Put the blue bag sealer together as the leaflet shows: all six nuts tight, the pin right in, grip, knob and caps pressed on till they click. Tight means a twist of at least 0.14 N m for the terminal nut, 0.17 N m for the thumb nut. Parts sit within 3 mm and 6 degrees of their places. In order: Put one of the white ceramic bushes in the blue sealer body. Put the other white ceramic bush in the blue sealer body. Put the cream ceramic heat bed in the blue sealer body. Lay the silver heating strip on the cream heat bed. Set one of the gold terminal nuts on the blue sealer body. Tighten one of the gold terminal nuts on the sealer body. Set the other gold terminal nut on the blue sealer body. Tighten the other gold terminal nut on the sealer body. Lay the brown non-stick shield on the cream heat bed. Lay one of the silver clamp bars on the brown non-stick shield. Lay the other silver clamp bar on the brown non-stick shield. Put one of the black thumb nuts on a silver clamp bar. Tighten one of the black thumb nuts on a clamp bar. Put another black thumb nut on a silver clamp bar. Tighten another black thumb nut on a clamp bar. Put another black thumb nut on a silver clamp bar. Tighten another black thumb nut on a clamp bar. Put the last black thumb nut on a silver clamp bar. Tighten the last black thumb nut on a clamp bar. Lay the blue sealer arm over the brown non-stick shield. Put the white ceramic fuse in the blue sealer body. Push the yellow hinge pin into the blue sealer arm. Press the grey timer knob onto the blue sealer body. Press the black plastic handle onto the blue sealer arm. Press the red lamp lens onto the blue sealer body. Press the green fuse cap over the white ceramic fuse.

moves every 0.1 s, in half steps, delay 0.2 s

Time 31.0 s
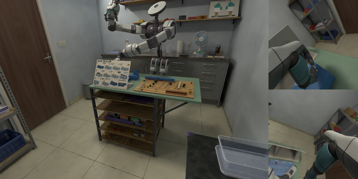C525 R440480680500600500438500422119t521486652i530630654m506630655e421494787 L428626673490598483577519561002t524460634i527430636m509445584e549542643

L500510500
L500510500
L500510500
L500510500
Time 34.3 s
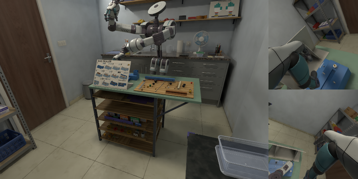C525 R440480680500600500438500422119t521486652i530630654m506630655e421494788 L447609660491598484574517565023t524472634i525411635m509446593e569531629

L604522429506492496500e606498461
L603520430504492495500e607498468
L601516430504494497500e609494473
L603520430504494497500e611494479
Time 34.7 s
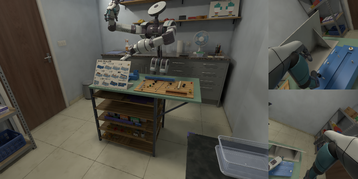C525 R440480680500600500438500422119t521486652i530630654m506630655e421494787 L467612646493599487572514568023t524472634i525411635m509446593e586531621

L604522429504492497500e610496485
L602518428504492497500e612494490
L603518430505494498500e611492497
L603520430505494498500e609492500
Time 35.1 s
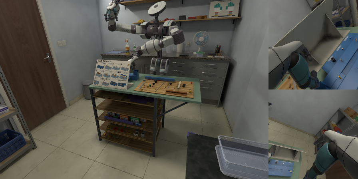C525 R440480680500600500438500422119t521486652i530630654m506630655e421494787 L489616631494599488568512572023t524472634i525411635m509446593e610530617

L601518430504494497500e606492506
L603520430504494497500e604492511
L602518428503492499500e601490516
L604518429504492497500e598490519
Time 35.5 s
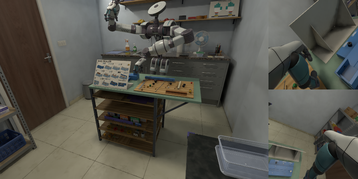C525 R440480680500600500438500422119t521486652i530630654m506630655e421494787 L511620616496600491565509575023t524472634i525411635m509446593e633528617

L603518430505494498500e593490523
L603520430505494498500e588490525
L601518430503494499500e582490527
L603520430504492497500e575492528
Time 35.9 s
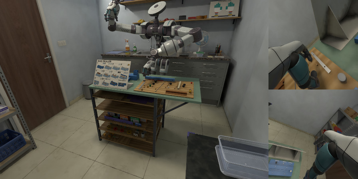C525 R440480680500600500438500422119t521486652i530630654m506630655e421494787 L533624601497600494562506579023t524472634i525411635m509446593e655526621

L602518428504492497500e568492529
L601514430503494499500e566488530
L603518430503494499500e559490529
L602520432504492500500e553494528
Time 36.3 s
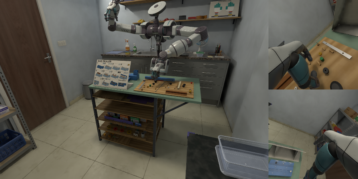C525 R440480680500600500438500422119t521486652i530630654m506630655e421494787 L555628586499600497557503582023t524472634i525411635m509446593e671524627

L593516434504494500500e543494526
L583516445504494497500e532498520
L561510458e522496513
L539508475
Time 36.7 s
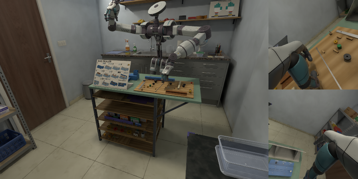C525 R440480680500600500438500422119t521486652i530630654m506630655e421494788 L575632572499600500554501584023t524472634i525411635m509446593e683522632

L518502486500498500500
hold
hold
hold
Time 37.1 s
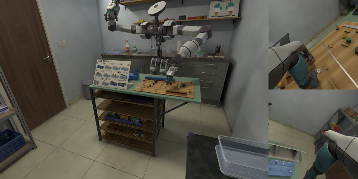C525 R440480680500600500438500422119t521486652i530630654m506630655e421494787 L583633567500600500552500585023t524472634i525411635m509446593e686522635

L499514502t500497500i500504500
L500530504t500496500i500505500
L501546507i500505500
L499550506t500497500i501505500
L499544506i501505500
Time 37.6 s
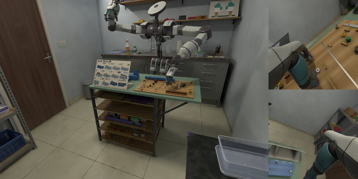C525 R440480680500600500438500422119t521486652i530630654m506630655e421494787 L583636568500600500552500585019t524470634i525415635m509446593e685523634

L498530504t500498500i501505500
L500514500t500497500i501505500
Lt500497499i500505500
Lt500496499i500505500
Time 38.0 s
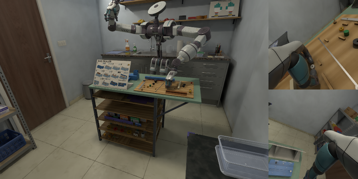C525 R440480680500600500438500422119t521486652i530630654m506630655e421494787 L582645568500600500552500585013t524467634i526421635m509446593e682527633

Lt500496500i500505500
Li501505500
Lt500497500i501505500
Lt500500499i500501499
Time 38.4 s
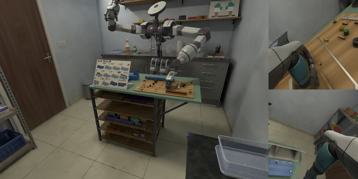C525 R440480680500600500438500422119t521486652i530630654m506630655e421494787 L583645568500600500552500585005t524462633i527427635m509446593e682527633

Lt500498498i500502498m500500498
L500498500t500496498i500504497m500501496
L500480500t501495498i501504498
L497456501t501494499i501506498m500500496e513478506
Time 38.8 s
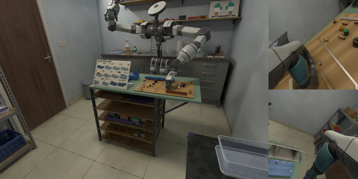C525 R440480680500600500438500422119t521486652i530630654m506630655e421494787 L583645568500600500552500585004t524462633i527429635m509446593e682527633

L488430512m500500496e518472509
L470418525m500500496e516474508
L443434548t500495498m500500496e499486497
L419454565m500500496e477494484
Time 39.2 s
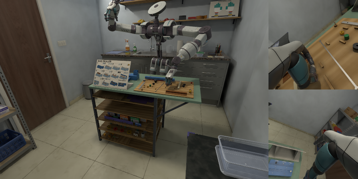C525 R440480680500600500438500422119t521486652i530630654m506630655e421494788 L581637569500600500552500585002t525460633i527430636m509446587e685523634

L407474577e457500474
L402482577i501506497m500500496e446504469
L404486578e438506467
L405488580e432508466
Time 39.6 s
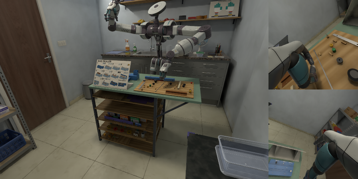C525 R440480680500600500438500422119t521486652i530630654m506630655e421494787 L567626582500600500552500585001t524460633i527430636m509446582e681522632

L405484580m500498499e425508467
L404486582e418508467
L404488582e411510468
L403486579e405510471
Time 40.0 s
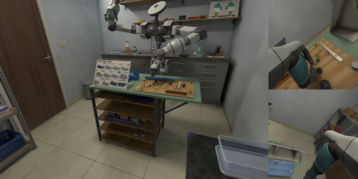C525 R440480680500600500438500422119t521486652i530630654m506630655e421494787 L546623599500600500552500585002t524460633i527430636m509445579e667523625

L405486580e401506474
L406486578e395508477
L405486580e391512482
L403484579e387510489
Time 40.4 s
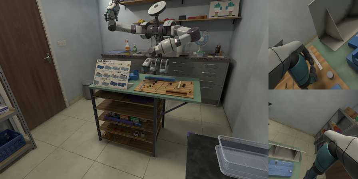C525 R440480680500600500438500422119t521486652i530630654m506630655e421494787 L526620617500600500552500585002t524460633i527430636m509444579e647525618

L405486580e385508495
L405486580e382510500
L407492581e379514505
L407498577499500502500e385516512
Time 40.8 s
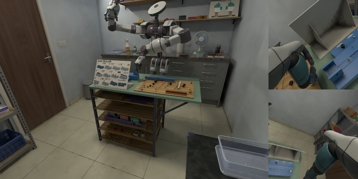C525 R440480680500600500438500422119t521486652i530630654m506630655e422493788 L506617634500600500552500585002t524460633i527430636m509444579e623527616

L425526561e404528518
L452556543e433540518
L478562523e464540514
L492542507e488526507
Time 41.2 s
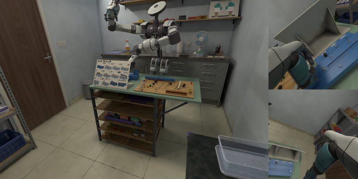C525 R440480680500600500438500422119t521486652i530630654m506630655e421494787 L487617649500600500552500585002t524460633i527430636m509444579e599531619

L500520500
hold
hold
hold
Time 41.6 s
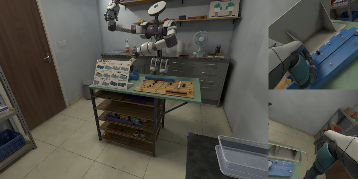C525 R440480680500600500438500422119t521486652i530630654m506630655e421494787 L484627652500600500552500585002t524460633i527430636m509444579e593537621

L500502500
L499502497494500499500
L499502497487500498500
L497502501485500499500
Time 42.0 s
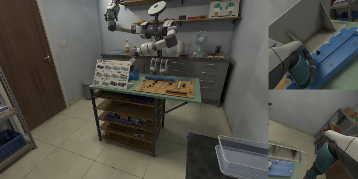C525 R440480680500600500438500422119t521486652i530630654m506630655e421494787 L484627653500600500552500585002t524460633i527430636m509444579e594537621

L496504500485500499500
L496506500
L498508499496500500500
L503510499
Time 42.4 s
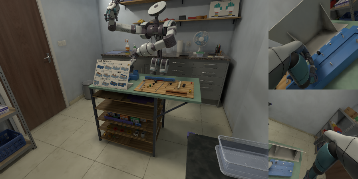C525 R440480680500600500438500422119t521486652i530630654m506630655e421494787 L484628652501600490552508585002t524460633i527430636m509444579e590538622

L503510499
L500510500
L500510500
L500508500
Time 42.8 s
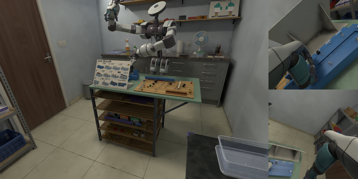C525 R440480680500600500438500422119t521486652i530630654m506630655e421494787 L484630652501599488552510585002t524460633i527430636m509444579e589539622

L500508500
L500510500e495498502
L500510500
hold
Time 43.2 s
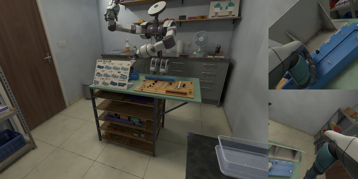C525 R440480680500600500438500422119t521486652i530630654m506630655e421494787 L483632652501599488552510585002t524460633i527430636m509444579e589541623

hold
Lt501496499i502507496
hold
Lt501497499i501505497
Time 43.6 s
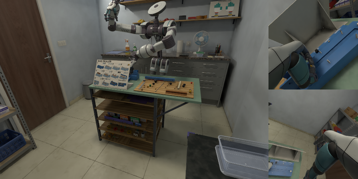C525 R440480680500600500438500422119t521486652i530630654m506630655e421494787 L483633652501599488552510585002t524460633i527430636m509444579e588540623

Lt500499499i500502499
Lt499500500i499500500
Li500499500
Lt500501500i500499500
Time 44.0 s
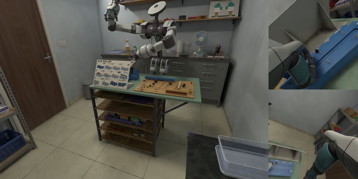C525 R440480680500600500438500422119t521486652i530630654m506630655e421494787 L483633652501599488552510585003t525461633i528430636m509444579e588540623

Li500499500
Lt500503500i499497500
Lt500507500i498491499m500501504
Lt500509500i498488499m500500507
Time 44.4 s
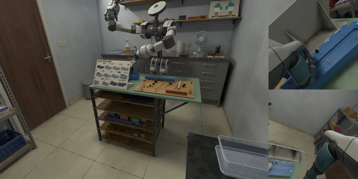C525 R440480680500600500438500422119t521486652i530630654m506630655e421494787 L483633652501599488552510585005t524462633i527428636m509444579e588540623

Lt500508499i498488500m500500507
Lt500510501i499492500m500500507
Lt500507501m500501506
L500498500t500503501m500501505
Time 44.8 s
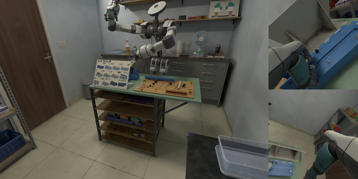C525 R440480680500600500438500422119t521486652i530630654m506630655e421494787 L483633652501599488552510585020t524470632i525416635m509445585e588540623

L500482500
L503456499
L510424494500502500500t500499500e519454485
L522406486501506498500t500497500m500500501e537436478
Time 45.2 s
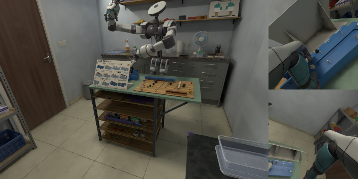C525 R440480680500600500438500422119t521486652i530630654m506630655e421494787 L484631652501599488552510585027t524476633i525412635m509446592e588540623

L550410471501516498500t500497500e580432473
L578428454504524497500t500497500e625436472
L602464443504530497500e657452479
L611492437504534497500e672466491
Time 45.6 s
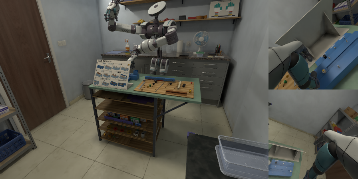C525 R440480680500600500438500422119t521486652i530630654m506630655e421494787 L488614649500599488557510582024t524473633i525412635m509446593e598528618

L616510437504536497500e676476504
L614516436505536498500e672480518
L614518436505534498500e664480529
L616516437504534497500e652478539
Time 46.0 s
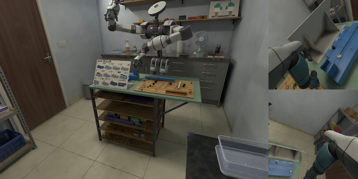C525 R440480680500600500438500422119t521486652i530630654m506630655e421494787 L511610636499599490575507566023t524472633i525412635m509446593e632520616

L616516437504536497500e640476546
L614516436505536498500e623476549
L604516442505532498500e602476546
L594516446505528498500e576482540
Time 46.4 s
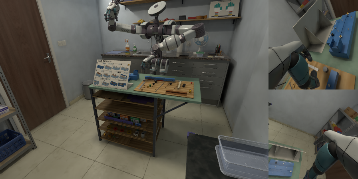C525 R440480680500600500438500422119t521486652i530630654m506630655e421494788 L534613623499600492590505544023t524472633i525412635m509446593e664515623

L583512449504526497500e559480534
L576512455504522497500
L571512459503520499500e544504528
L569512460503522499500e547524532
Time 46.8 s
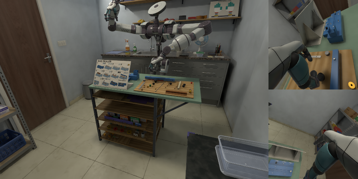C525 R440480680500600500438500422119t521486652i530630654m506630655e421494787 L555616612498600494597503524023t524472633i525412635m509446593e682511632

L574512458504522497500e547530532
L577512457504524497500e542532532
L582516456504526497500e532528525
L594514444502530496500
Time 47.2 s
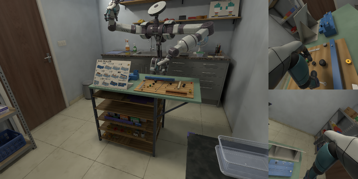C525 R440479680500600500438500422119t521486652i530630654m506630655e421493788 L569617603498600496600503508023t524472633i525412635m509446593e692514639

L608520444504532497500
L609514438504534497500
L609518438504534497500
L598526446503532495500
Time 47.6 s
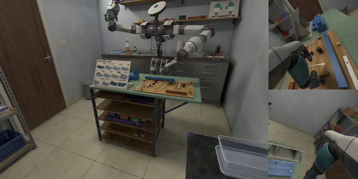C525 R440480680500600500438500422119t521486652i530630654m506630655e421494787 L589621593498600498599501487023t524472633i525412635m509446593e699519644

L580532455503526495500
L547536472502516496500
L519536489
L504522497
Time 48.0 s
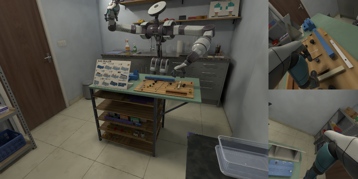C525 R440480680500600500438500422119t521486652i530630654m506630655e421494787 L610625581499600500594501465023t524472633i525412635m509446593e697521643

L500508500
hold
hold
L502500501
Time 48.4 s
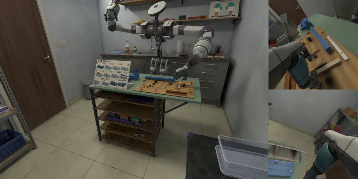C525 R440480680500600500438500422119t521486652i530630654m506630655e421494787 L612630580499600500593500463023t524472633i525412635m509446593e695522641

L504502500
hold
hold
hold
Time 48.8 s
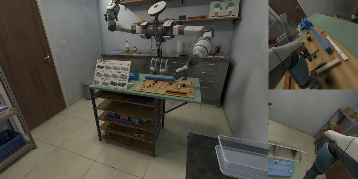C525 R440480680500600500438500422119t521486652i530630654m506630655e421494787 L612630580500600500593500463023t524472633i525412635m509446593e696522641

L500514500t500497500i500504500e492496494
L500532500t500496500i501505500
L500548500i501505500
L502556501t500497500i501505500
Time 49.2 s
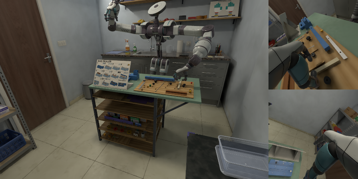C525 R440480680500600500438500422119t521486652i530630654m506630655e421494787 L612632580500600500593500463020t524470633i525414635m509446593e695522641

L500546500i500505500
L501530498t500498500i500505500
L500514500t500497500i501505500
Lt500497500i501505500
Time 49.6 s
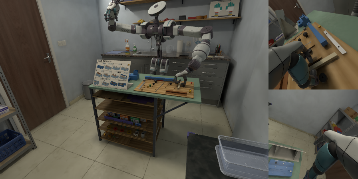C525 R440480680500600500438500422119t521486652i530630654m506630655e421494787 L612642579500600500593500463013t524467633i526420635m509446593e691524638

Lt500496500i501505500
Lt500496500i500505500
Li500502500
Lt500496500i500499500
